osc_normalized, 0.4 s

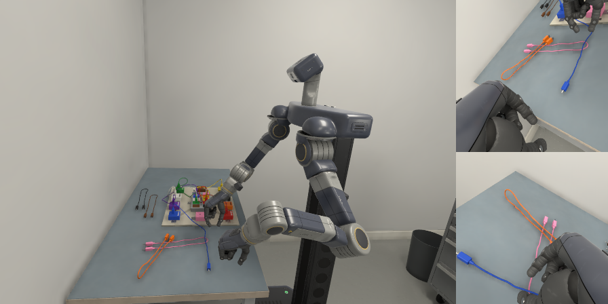R 412 93 913, -3 24 -97, 100 9 -1, 11, tips 15 28 124, 15 65 125, 7 44 74, -10 40 66, -22 39 60. L 362 370 965, -8 -11 -99, -82 58 0, 11, tips 15 -29 124, 15 -66 126, 6 -44 74, -10 -40 66, -22 -39 60. Base. Camera 472 999 1485, -11 -96 -27, -99 10 5

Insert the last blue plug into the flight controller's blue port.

[0.055, 0.467, -0.227, 0.030, 0.006, -0.135, 0.77, 0.000, 0.000, 0.000, 0.000, 0.000, 0.000, 0.000, 0.000, 0.000, 0.000, 0.000, 0.000, 0.000, 0.000, 0.000, 0.000, 0.002, -0.001, 0.000, 0.000, 0.000, 0.78, 0.000, 0.000, 0.000, 0.000, 0.000, 0.000, 0.000, 0.000, 0.000, 0.000, 0.000, 0.000, 0.000, 0.000, 0.000, 0.000, 0.000, 0.000]
